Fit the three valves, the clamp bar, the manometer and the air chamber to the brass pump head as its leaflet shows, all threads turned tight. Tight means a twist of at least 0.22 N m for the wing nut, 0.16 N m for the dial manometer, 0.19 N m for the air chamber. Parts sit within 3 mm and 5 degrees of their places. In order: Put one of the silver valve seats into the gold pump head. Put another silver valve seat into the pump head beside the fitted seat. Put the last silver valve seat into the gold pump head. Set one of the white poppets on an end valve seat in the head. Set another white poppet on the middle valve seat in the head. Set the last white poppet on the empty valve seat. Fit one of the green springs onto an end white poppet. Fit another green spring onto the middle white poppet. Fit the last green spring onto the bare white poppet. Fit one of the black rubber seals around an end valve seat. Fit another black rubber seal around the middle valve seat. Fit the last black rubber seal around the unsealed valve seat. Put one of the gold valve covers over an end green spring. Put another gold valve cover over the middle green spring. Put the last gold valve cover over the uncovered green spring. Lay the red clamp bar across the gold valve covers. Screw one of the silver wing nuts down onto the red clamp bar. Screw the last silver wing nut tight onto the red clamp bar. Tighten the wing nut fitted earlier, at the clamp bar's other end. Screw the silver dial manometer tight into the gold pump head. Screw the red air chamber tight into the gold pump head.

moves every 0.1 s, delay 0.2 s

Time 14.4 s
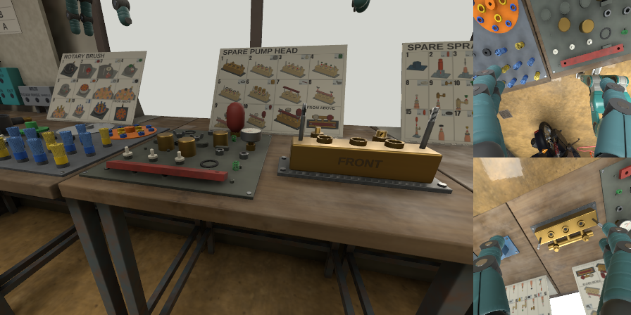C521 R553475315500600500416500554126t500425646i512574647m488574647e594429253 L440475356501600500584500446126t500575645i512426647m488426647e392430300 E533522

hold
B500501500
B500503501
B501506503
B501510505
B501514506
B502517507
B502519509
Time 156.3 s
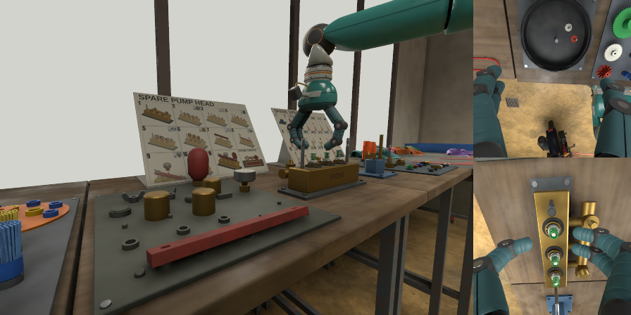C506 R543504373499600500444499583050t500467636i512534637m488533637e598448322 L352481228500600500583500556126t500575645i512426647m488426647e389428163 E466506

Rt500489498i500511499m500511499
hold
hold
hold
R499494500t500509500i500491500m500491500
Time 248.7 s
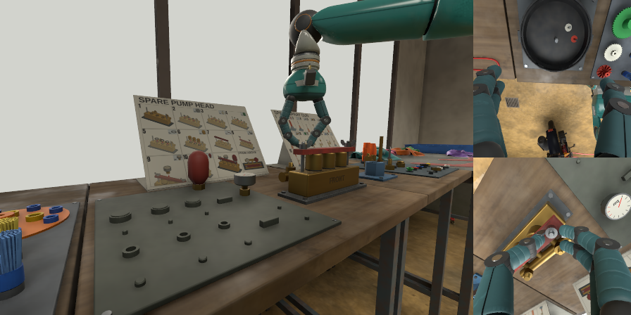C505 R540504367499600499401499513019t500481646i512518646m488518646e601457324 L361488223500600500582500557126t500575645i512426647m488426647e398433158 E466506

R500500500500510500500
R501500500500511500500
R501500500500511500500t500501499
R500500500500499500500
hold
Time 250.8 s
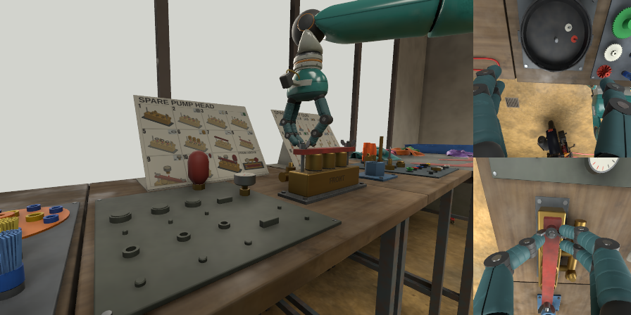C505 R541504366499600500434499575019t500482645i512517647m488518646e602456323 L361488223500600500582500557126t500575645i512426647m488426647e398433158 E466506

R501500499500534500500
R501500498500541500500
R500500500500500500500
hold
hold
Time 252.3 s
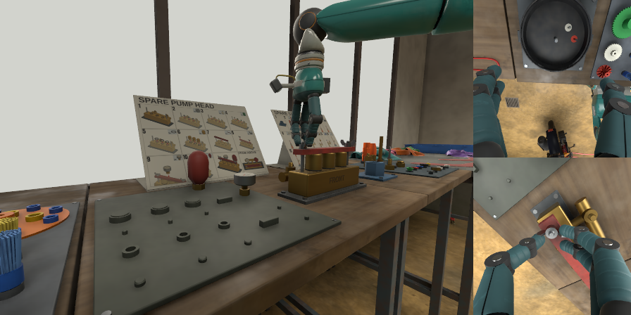C505 R542504365499600500501500600019t500482646i512518647m488518646e603455322 L361488223500600500582500557126t500575645i512426647m488426647e398433158 E466506

R500500500
Rt500499500i500500501
R500500499500509500500
R500500499500525500500
R500500498500537500500
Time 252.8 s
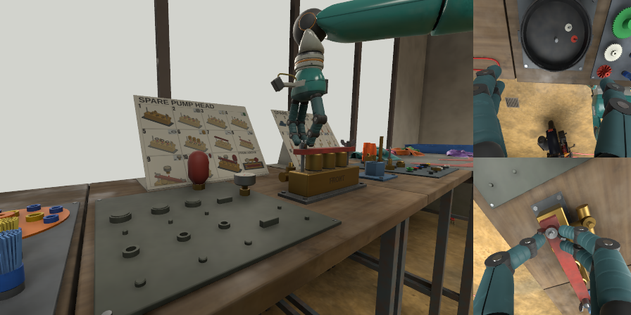C505 R542504366499600500476500597018t500482645i512517646m488518646e603455322 L361488223500600500582500557126t500575645i512426647m488426647e398433158 E466506

R500500498500540500500
R500500498500541500500
R500500501500488500500i500500499
Rt500501500
hold
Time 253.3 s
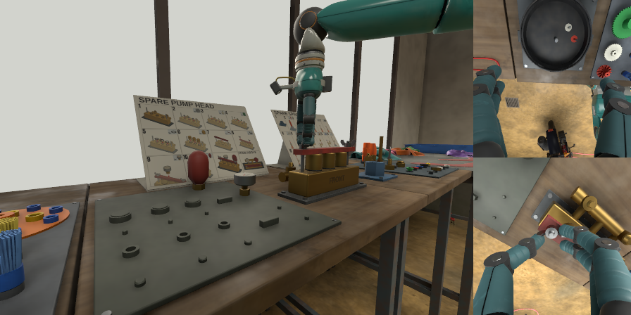C505 R542504365499600500533500595019t500481645i512517647m488518646e603455322 L361488223500600500582500557126t500575645i512426647m488426647e398433158 E466506

hold
hold
R500500499500517500500
R500500498500533500500
R499500498500540500500t500499500
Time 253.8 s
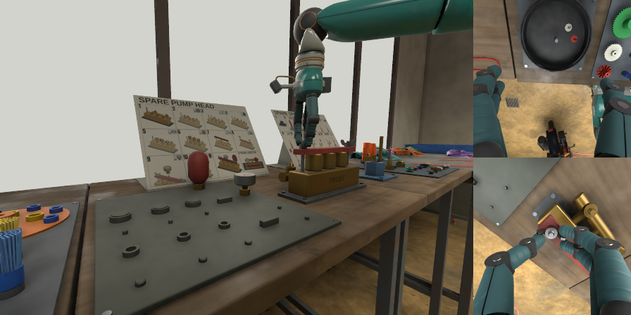C505 R542504365499600500509500600018t500482645i512517646m488518646e603455322 L361488223500600500582500557126t500575645i512426647m488426647e398433158 E466506

R499500498500541500500i500500501
R500500500500494500500
hold
hold
hold
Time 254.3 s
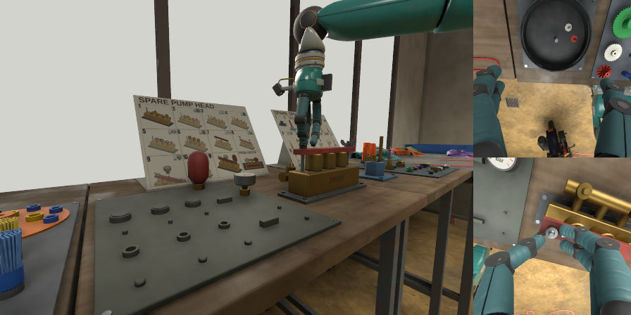C505 R542504365499600501545500589019t500482645i512518647m488518646e603454322 L361488223500600500582500557126t500575645i512426647m488426647e398433158 E466506

hold
R500500500500517500500
R499500499500533500500i500499499
R499500498500540500500
R498500499500541500500
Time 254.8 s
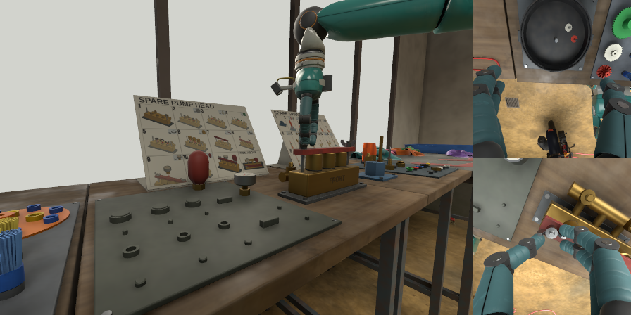C505 R542504365499600500546500589020t500481645i512518647m488518646e603455322 L361488223500600500582500557126t500575645i512426647m488426647e398433158 E466506

R501500502500493500500t500498501
Rt500495502
Rt500496501i500496499
hold
hold
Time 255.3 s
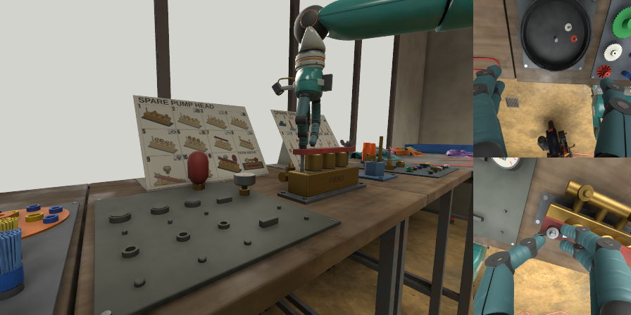C505 R541504364498600501548500588019t500482645i512519647m488518646e603454321 L360488223500600500582500557126t500575645i512426647m488426647e397433158 E466506

R500500500500498500500t500495500i500500499m500503500
R500498501500488500500t500494500i500501499
R500492501500490500500t500494501
R500486500500495500500i500502500m500501500
R500487499500486500500
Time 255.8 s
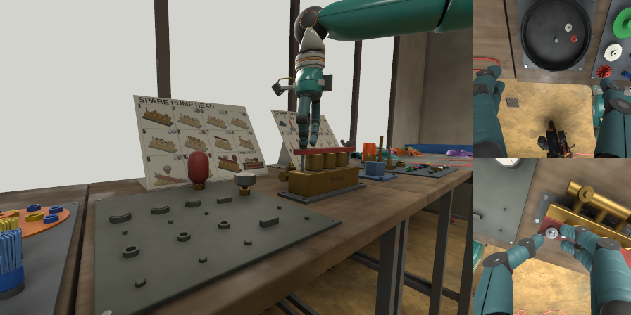C505 R542504365498600501549500587021t500480645i512518646m488519646e603455322 L361488223500600500582500557126t500575645i512426647m488426647e398433158 E466506

R501491500500473500500t500504500i500498501m500497500
R500494501500464500500t500505498i500499500m500498499
R500495500500459500500t500513496i500493498m500492498
R500496500500457500500t500504499i500498500m500499500
R500496500500456500500t500508497i500494498m500494498
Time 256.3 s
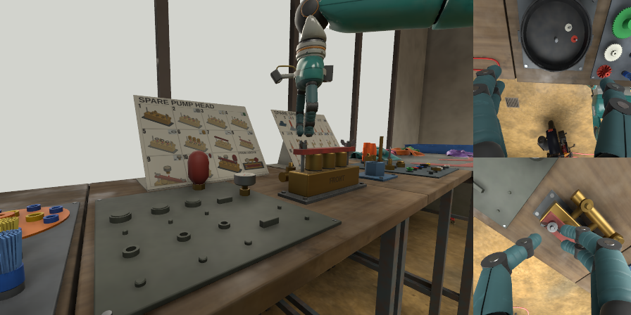C505 R542498365498600500510500600024t500478646i512519647m488519646e603455322 L361488223500600500582500557126t500575645i512426647m488426647e398433158 E466506

R500496500500456499500t500497502i500502501m500502501
R500497500500457499500
R500497500500457500500
R500497500500456500500
R500496500500456500500
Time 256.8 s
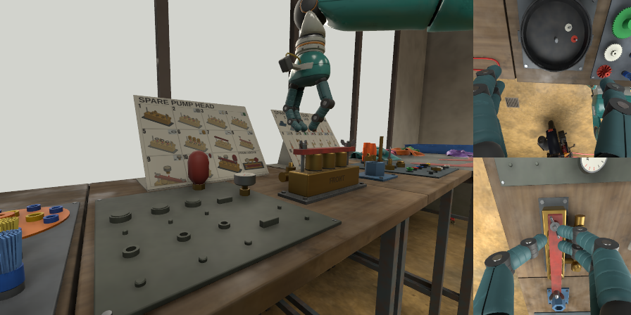C505 R542496365499600499435500576016t500483645i512516646m488516646e602456323 L361488223500600500582500557126t500575645i512426647m488426647e398433158 E466506

R500497500500456500500
R500497500500456500500e499498500
R500496500500456500500
R499495501500456500500
R499497501500457500500
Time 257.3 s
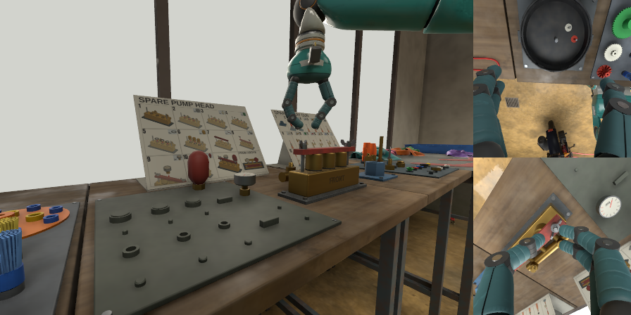C505 R542495365499600499400499505018t500482646i512517646m488517646e601457324 L361488223500600500582500557126t500575645i512426647m488426647e398433158 E466506

R498498501501456501500
R497499501501456501500
R496501502500457500500
R496503502500460500500
R496506502500474500500
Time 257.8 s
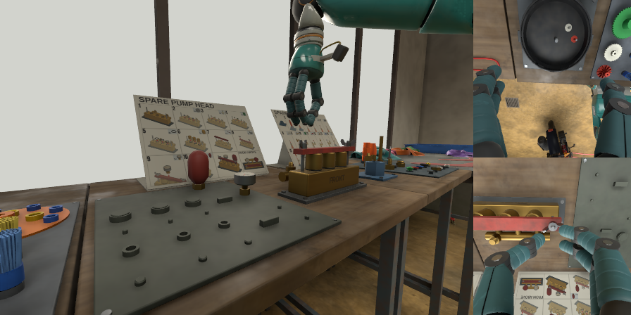C505 R541493365499600499428499431019t500482646i512517646m488517646e600458325 L361488223500600500582500557126t500575645i512426647m488426647e398433158 E466506

R497509501500489500500
R498507501
hold
hold
hold
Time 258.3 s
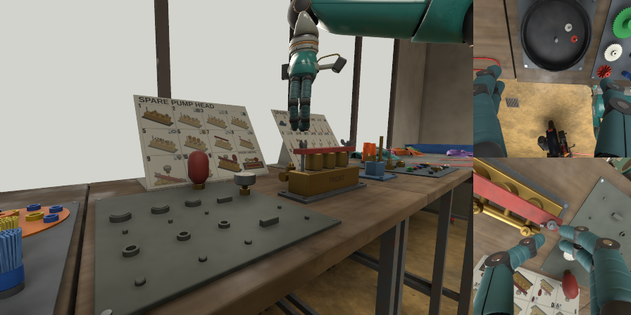C505 R539496366499600499460499408019t500482646i512517646m488517646e599460327 L361488223500600500582500557126t500575645i512426647m488426647e398433158 E466506

R500505500500498500500
R499511500500495500500
R499515500500495500500
R499515500500497500500
R500513499
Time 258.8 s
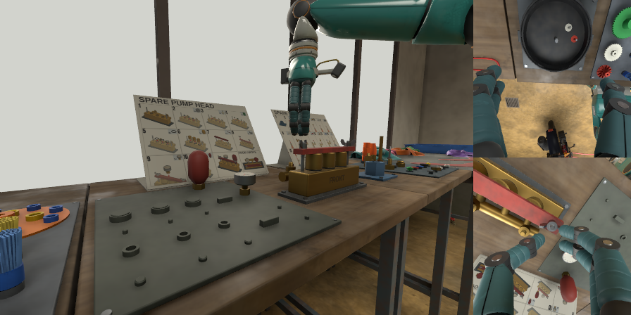C505 R539498366499600499463499407019t500482646i512517646m488517646e599460327 L361488223500600500582500557126t500575645i512426647m488426647e398433158 E466506

R500509499
R500504500
hold
hold
hold
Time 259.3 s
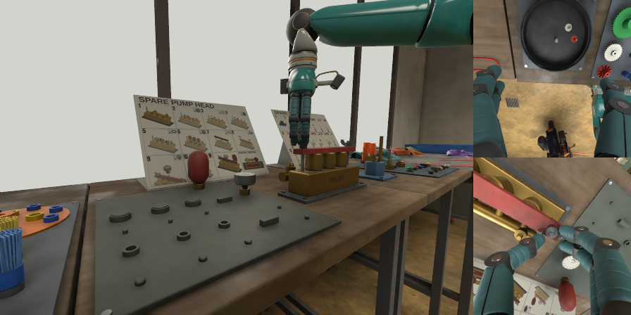C505 R539504366499600499466499406019t500482646i512517646m488517646e600460326 L361488223500600500582500557126t500575645i512426647m488426647e398433158 E466506

R500500501500511500500
R500500501500522500500
R501500501500526500500
R500500502500527500500
R500500502500528500500
R500500500501496501500i500500501
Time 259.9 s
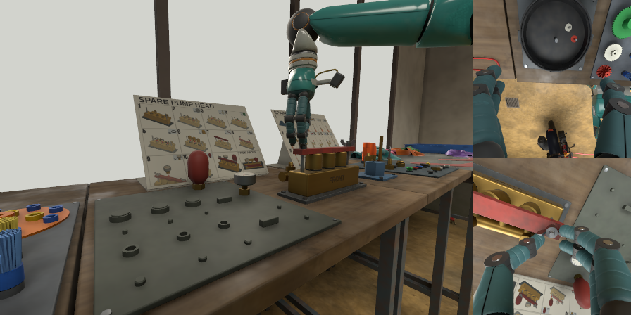C505 R539504366499600499444499417019t500481646i512517646m488517646e600460326 L361488223500600500582500557126t500575645i512426647m488426647e398433158 E466506

R500500501t500501500
Rt500501500
hold
hold
R500500499500492500500t500498499i500503499m500503500
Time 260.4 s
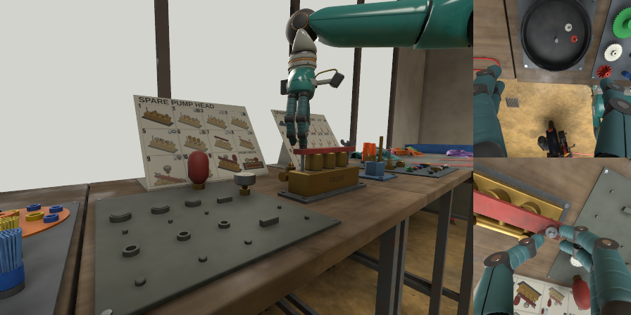C505 R539503366500600499448499415020t500481646i512517647m488517646e600461326 L361488223500600500582500557126t500575645i512426647m488426647e398433158 E466506

R500499499500481500500i500504499
R500493499500485500500t500497499
R499487500i500503500
R494488500500497501500t500499500i500501500
R487492501500494500500t500495500i500505500m500506500
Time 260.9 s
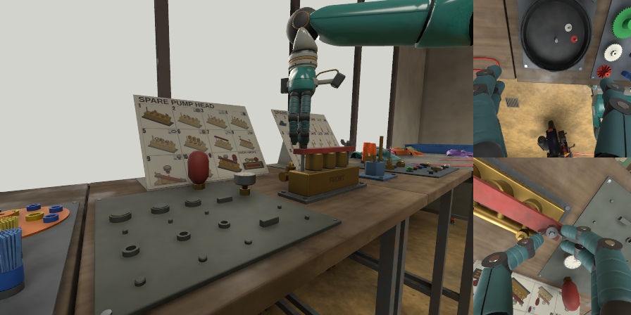C505 R539503366500600499462499408023t500480645i512520646m488519646e600461326 L361488223500600500582500557126t500575645i512426647m488426647e398433158 E466506

R479496501500488500500t500487500i500513500m500514500e481512516
R470500502500481500500t500483500i500516500m500518500e477510517
R461503502500473501500i500513500m500514500e471505518
R455506502500466501500t500493500e465504519
R456512502500466500500e466505516
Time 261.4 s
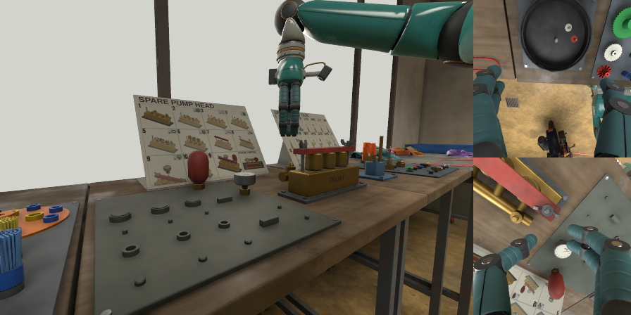C505 R530499366499600499481499402046t500468645i512531647m488531646e592465333 L361488223500600500582500557126t500575645i512426647m488426647e398433158 E466506

R461518502500469500500e470507514
R473522501500478501500e482507508
R484524501500486501500
R493520500500493500500
R497514500
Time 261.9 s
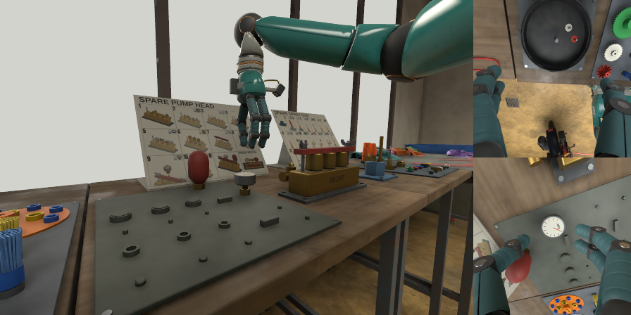C505 R511505367500600498533498406060t500461645i512538646m488538646e576468340 L361488223500600500582500557126t500575645i512426647m488426647e398433158 E466506

R500507500
hold
hold
R500500500
R500501500
